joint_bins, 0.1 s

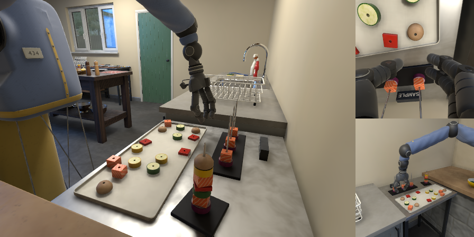R joints 110 7 -117 91 -68 5 103, 843 76 90, 25 -8 -97, 34 94 1, 44, tips 0 -34 176, 15 33 178, -15 33 179. Torso joints 658. Camera 917 -664 340, -24 91 -34, 97 25 1

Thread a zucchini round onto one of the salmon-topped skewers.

128 128 129 132 128 135 155 75 128 128 128 128 128 128 128 128 128 128
